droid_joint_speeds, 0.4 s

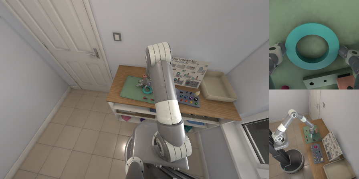R joints -22 48 -15 103 14 36 -81, 595 99 888, 1 1 -100, 44 90 2, 103, tips 0 -68 176, 30 122 160, 0 58 178, -30 125 157. Torso joints 867. Base. Camera 11 166 1724, 56 7 -83, 13 -99 0

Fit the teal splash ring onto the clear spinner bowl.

[-0.03, -0.14, -0.04, 0.04, -0.09, 0.12, 0.01, 0.44, 0.000, 0.026, 0.002, 0.000, -0.020, 0.018, 0.000, -0.042, -0.003, 0.000, -0.015, 0.013, 0.000, 0.000, 0.000, 0.000]
